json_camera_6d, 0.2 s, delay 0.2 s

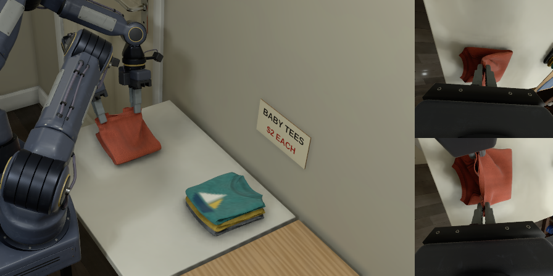R -305 -58 1826, 23 88 42, 50 27 -83, 5. L -212 -88 1876, 0 96 29, 60 23 -76, 6. Base. Camera 1152, 6 -80 -60
{"right": {"position": [-0.305, -0.058, 1.826], "rotation": [0.836, -0.400, 0.376, 0.498, 0.265, -0.825], "gripper": 0.005}, "left": {"position": [-0.212, -0.088, 1.876], "rotation": [0.799, -0.177, 0.575, 0.602, 0.231, -0.764], "gripper": 0.006}, "base": [0.000, 0.000, 0.000]}

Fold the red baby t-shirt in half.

{"right": {"position": [-0.314, -0.038, 1.856], "rotation": [0.836, -0.403, 0.372, 0.484, 0.224, -0.846], "gripper": 0.007}, "left": {"position": [-0.221, -0.068, 1.906], "rotation": [0.797, -0.178, 0.577, 0.603, 0.185, -0.776], "gripper": 0.007}, "base": [0.000, 0.000, 0.000]}
